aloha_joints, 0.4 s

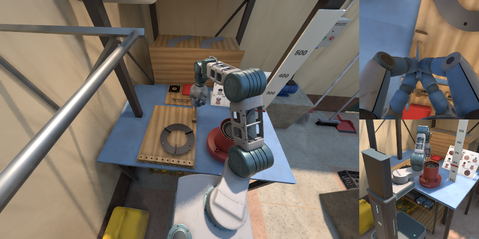R joints 23 -49 32 83 0 66 -33, 612 128 195, -1 0 -100, 52 86 0, 7, tips 0 -13 157, 13 0 157, 0 13 157, -13 0 157. Torso joints 589. Base. Head 7 53. Camera 14 172 793, 60 7 -79, 12 -99 0
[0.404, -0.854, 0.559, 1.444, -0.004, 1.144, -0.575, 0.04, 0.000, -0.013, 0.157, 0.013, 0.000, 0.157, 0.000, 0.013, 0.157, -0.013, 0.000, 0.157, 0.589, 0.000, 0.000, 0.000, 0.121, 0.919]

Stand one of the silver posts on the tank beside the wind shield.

[0.364, -0.782, 0.406, 1.334, -0.013, 1.404, -0.573, 0.00, 0.000, -0.005, 0.152, -0.001, 0.000, 0.149, 0.000, -0.002, 0.149, 0.002, 0.000, 0.149, 0.589, 0.000, 0.000, 0.000, 0.121, 0.919]
